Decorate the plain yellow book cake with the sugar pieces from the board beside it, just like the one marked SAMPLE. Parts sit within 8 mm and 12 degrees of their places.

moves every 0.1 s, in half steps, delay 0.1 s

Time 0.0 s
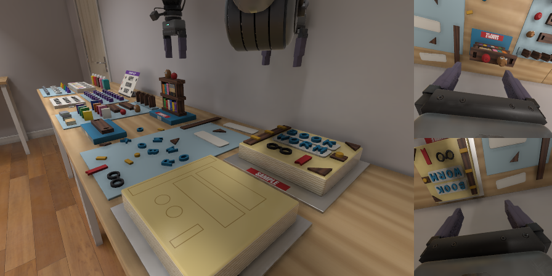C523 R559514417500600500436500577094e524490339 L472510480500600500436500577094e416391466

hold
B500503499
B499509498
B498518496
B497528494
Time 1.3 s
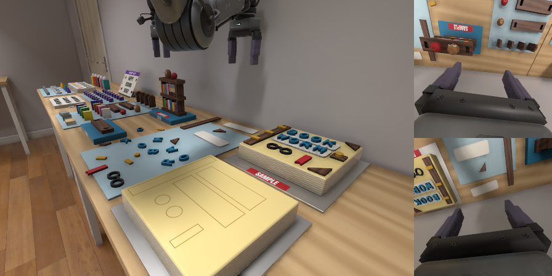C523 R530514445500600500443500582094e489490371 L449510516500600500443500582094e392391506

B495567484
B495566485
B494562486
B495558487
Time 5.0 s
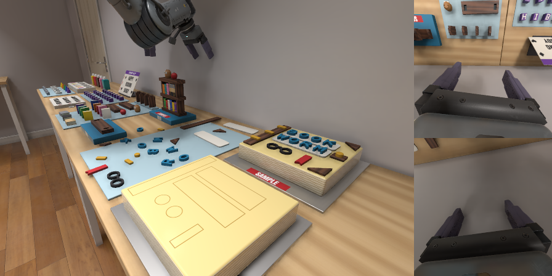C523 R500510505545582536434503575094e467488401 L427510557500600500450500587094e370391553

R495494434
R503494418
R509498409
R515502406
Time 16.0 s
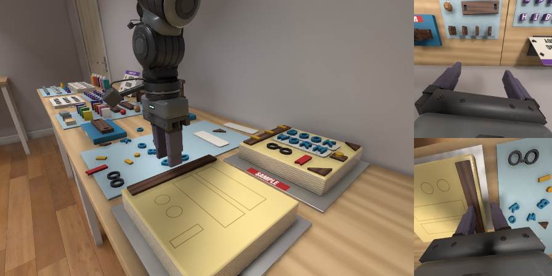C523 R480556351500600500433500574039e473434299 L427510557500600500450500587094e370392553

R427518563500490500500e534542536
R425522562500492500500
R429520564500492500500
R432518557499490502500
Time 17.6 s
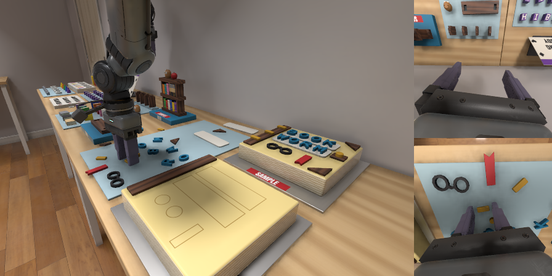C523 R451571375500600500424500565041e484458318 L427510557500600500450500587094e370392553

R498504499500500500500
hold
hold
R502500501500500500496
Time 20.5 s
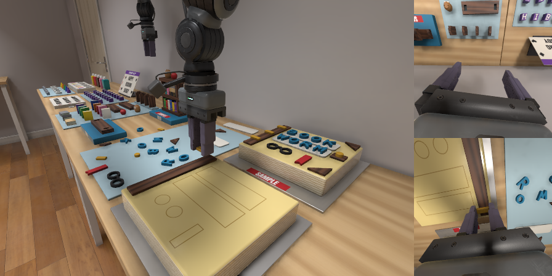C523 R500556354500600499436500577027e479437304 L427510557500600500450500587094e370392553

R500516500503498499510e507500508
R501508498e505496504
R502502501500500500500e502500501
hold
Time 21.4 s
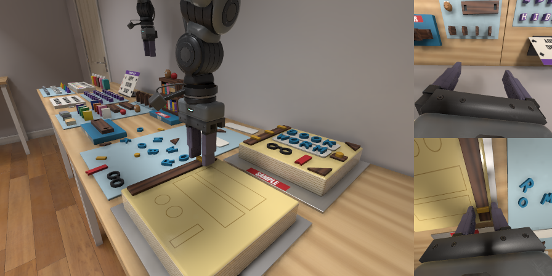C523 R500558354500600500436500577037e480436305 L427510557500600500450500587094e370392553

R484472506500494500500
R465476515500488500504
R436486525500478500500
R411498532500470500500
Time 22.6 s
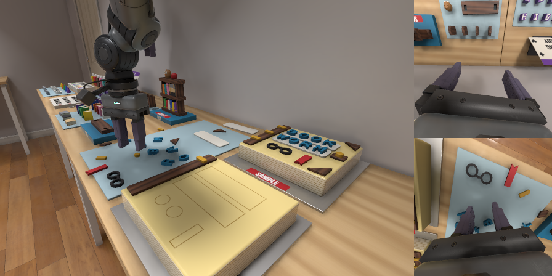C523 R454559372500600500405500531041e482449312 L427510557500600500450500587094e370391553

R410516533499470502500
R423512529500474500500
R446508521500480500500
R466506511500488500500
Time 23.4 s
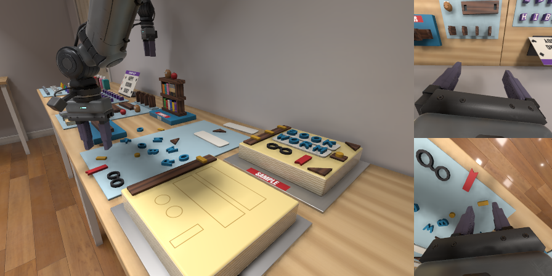C523 R430563381500600500400500503041e484467327 L427510557500600500450500587094e370391553

hold
R500524500e505502509
R500546500500498500500
R501540503
R500524500500500500484
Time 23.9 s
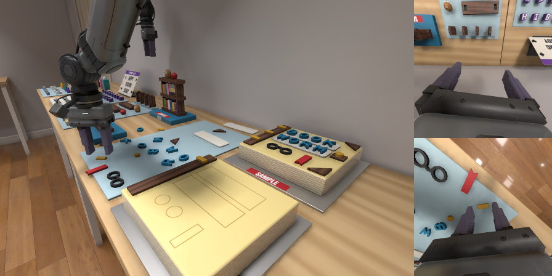C523 R430570381500600500400500503041e484469329 L427510557500600500450500587094e370391553

R501512498
hold
hold
hold
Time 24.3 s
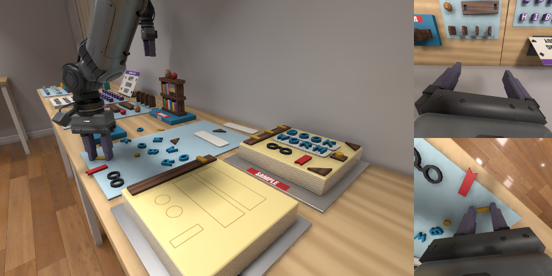C523 R430572381500600500400500503028e484469329 L427510557500600500450500587094e370391553

R500500500500500500497
R500498500500500500497
R500488500500500500497
R502476501
R511466494500504500500
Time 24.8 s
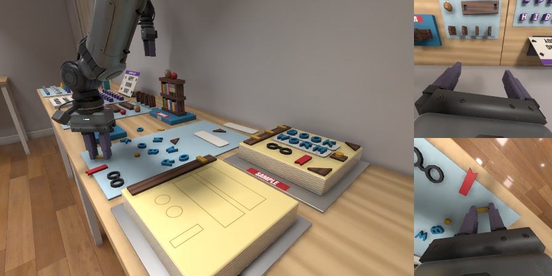C523 R430570381500600500400500503027e484469329 L427510557500600500450500587094e370391553

R525464483500510500500
R550466468500522500500
R569468455499530502500
R581472447500534500500
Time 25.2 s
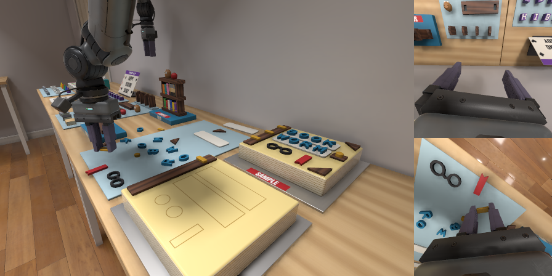C523 R440561374500600500402500518027e483456317 L427510557500600500450500587094e370391553

R583476448500534500500
R581480447500534500500
R581484447500536500500
R581486447500534500500
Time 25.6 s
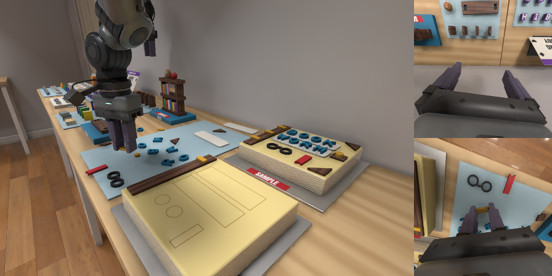C523 R456557364500600500408500540027e479444306 L427510557500600500450500587094e370391553

R583486448500534500500
R583488448500534500500
R581490447500534500500
R575492451500532500500
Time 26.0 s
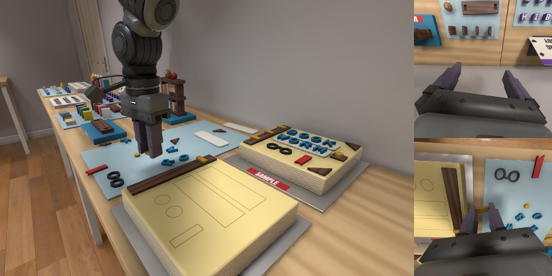C523 R475554353500600500422500563027e472433298 L427510557500600500450500587094e370391553

R565492459500528500500
R546496473498520499500
R528498482498512499500
R512500492
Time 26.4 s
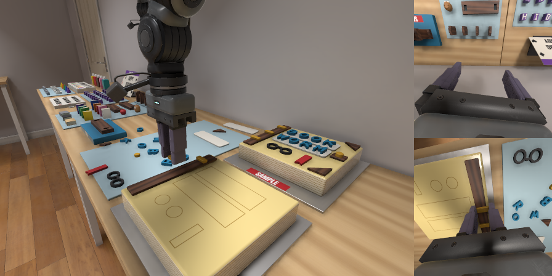C523 R488553345499600500436500577027e470429296 L427510557500600500450500587094e370391553

hold
hold
hold
R499518502
R501532503
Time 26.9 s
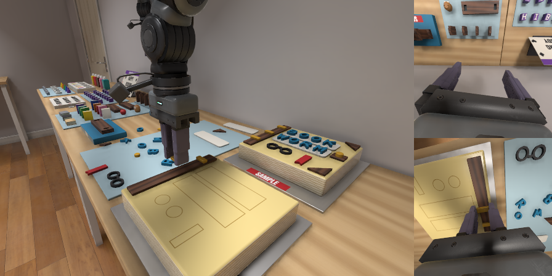C523 R488553344500600500436500577027e470430297 L427510557500600500450500587094e370391553

R499530502
R500518500500500500510
R499508497
hold
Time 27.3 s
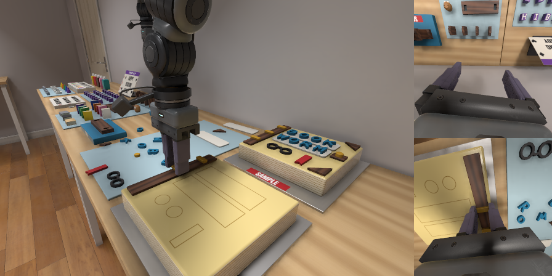C523 R488559345500600500436500577028e472432298 L427510557500600500450500587094e370391553

R500502500
hold
R500488500
R498476504501498498500
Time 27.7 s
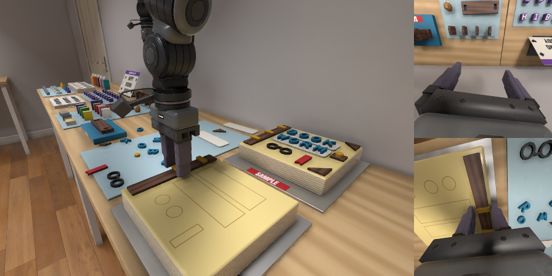C523 R488559344500600500436500577037e472432298 L427510557500600500450500587094e370391553

R495472520500488500500
R485476546500474500488
R476486581500456500500
R466498603500442500500e554540549
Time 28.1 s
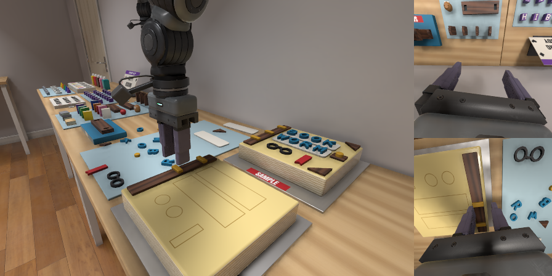C523 R487554350500600500429500570037e472431298 L427510557500600500450500587094e370391553

R464508618500436500500
R464512616500434500500
R459516618499434502500
R462518617500434500500
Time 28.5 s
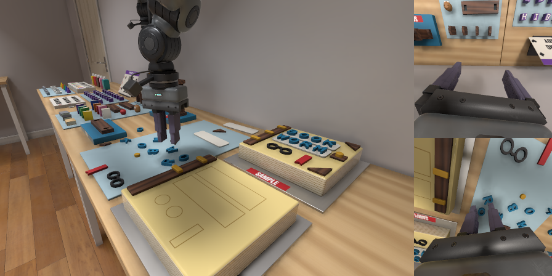C523 R477555377500600500403500523025e489446318 L427510557500600500450500587094e370391553

R464518618500434500500e555554620
R463518615500436500500e546548629
R464518616500436500500e533544634
R461520614500434500500e520540634
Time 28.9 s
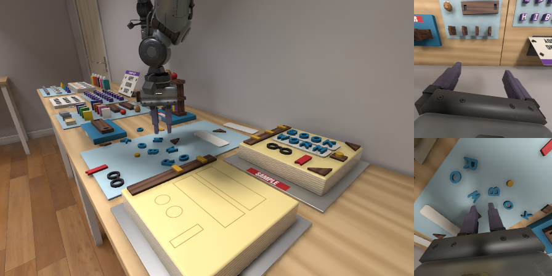C523 R469559403500600500404500473025e498457346 L427510557500600500450500587094e370391553

R462518617500434500500e508534636
R463516615500436500500e496526633
R467514606500442500500e489518620
R469512591500450500500e486510603
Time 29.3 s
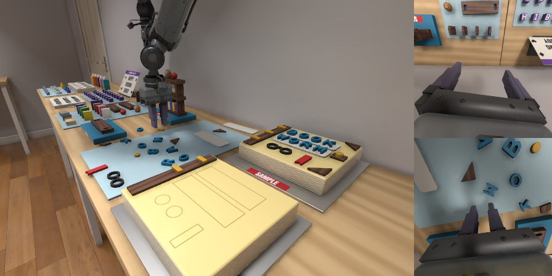C523 R462563425500600500424500434025e498462368 L427510557500600500450500587094e370391553

R479508565500462500500
R486504540500478500500
R495502515500490500500
R498500504
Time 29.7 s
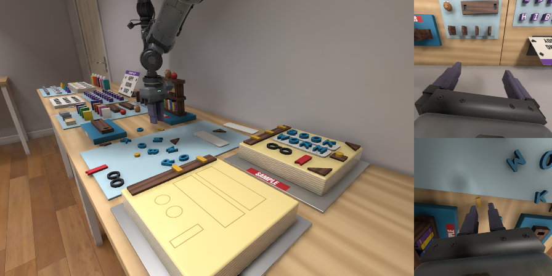C523 R456565440500600500447500415025e495464386 L427510557500600500450500587094e370391553

hold
hold
R503510503
R506522507502502501500
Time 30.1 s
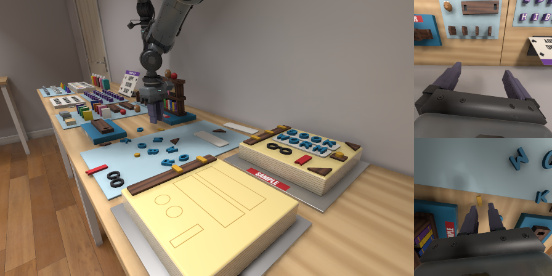C523 R456565441500600500448500415025e495464386 L427510557500600500450500587094e370391553

R506526507
R506526505
R503526503
R502524501500500500484
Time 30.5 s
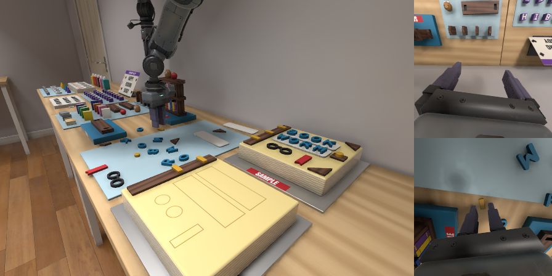C523 R457570442500600500447500415025e494466387 L427510557500600500450500587094e370391553

R500514500
hold
hold
hold
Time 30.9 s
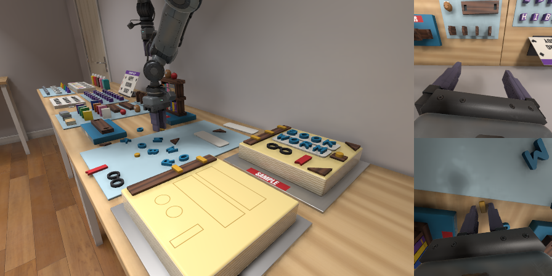C523 R457573442500600500447500415016e493468387 L427510557500600500450500587094e370391553

hold
R500498500
R500488500500500500497
R501474498500500500506
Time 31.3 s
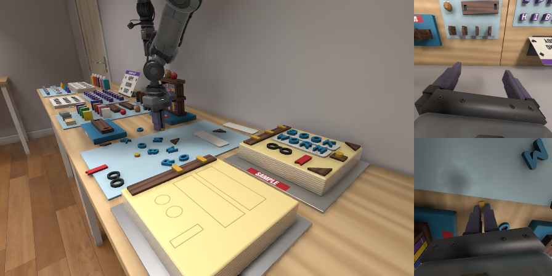C523 R457572442500600500447500415011e493467387 L427510557500600500450500587094e370392553

R503466488500502500500
R505464469
R510466441500506500500
R514470412500508500500
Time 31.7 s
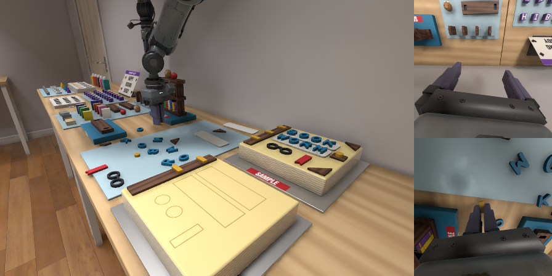C523 R459564435500600501445500416011e497463379 L427510557500600500450500587094e370392553

R514476397500508500500e521472406
R514480397500508500500e513470405
R516484397500510500500e506468395
R514488397499510502500e497468391
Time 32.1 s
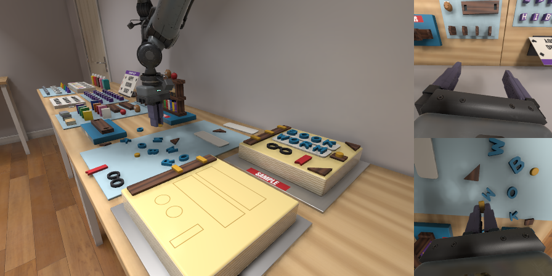C523 R462560413500600501440501420011e501457357 L427510557500600500450500587094e370391553

R514488397500508500500
R514488397500508500500
R515490395500508500500
R517490396500508500500
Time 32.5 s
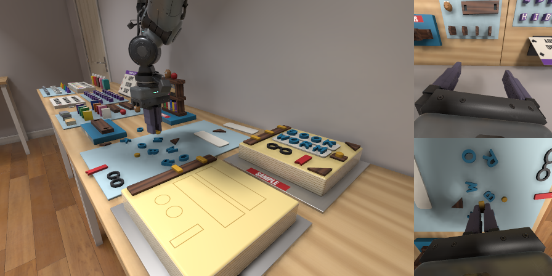C523 R466557389500600501435500424011e496449331 L427510557500600500450500587094e370392553

R514490397500510500500
R514492397500510500500
R514492397500508500500
R517492396500508500500
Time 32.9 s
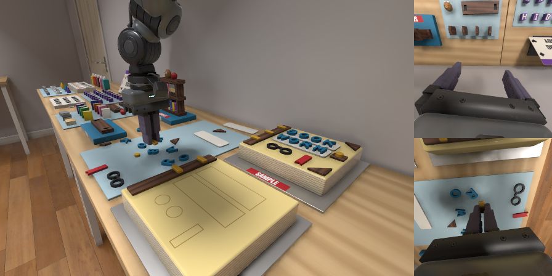C523 R469555369500600501430500429011e486441312 L427510557500600500450500587094e370392553

R517492396498510499500
R516494397498510499500
R515494406500508500500
R512496417500506500500
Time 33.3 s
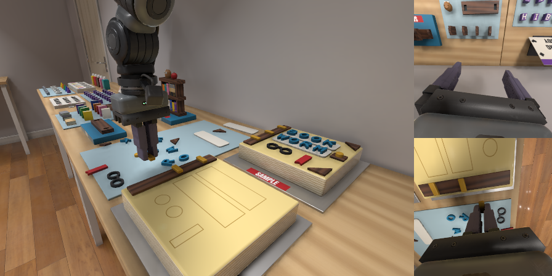C523 R473553344500600500425500434011e466427293 L427510557500600500450500587094e370392553

R507498442500506500500
R505500465
R505500485
R502500496
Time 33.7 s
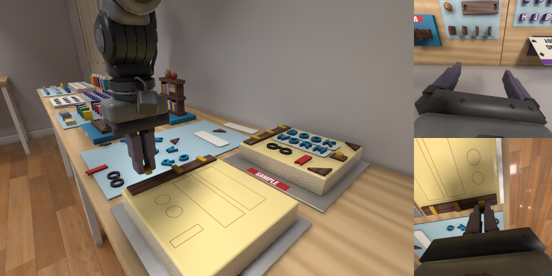C523 R475553335500600500423500436011e460423290 L427510557500600500450500587094e370391553

hold
hold
R499516502
R499532502
R499530502
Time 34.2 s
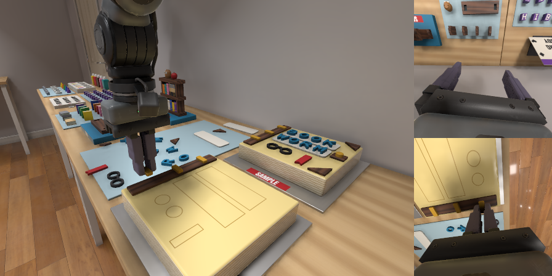C523 R475554335500600500423500436011e461424291 L427510557500600500450500587094e370391553

R500518500500500500510
hold
hold
R497500501
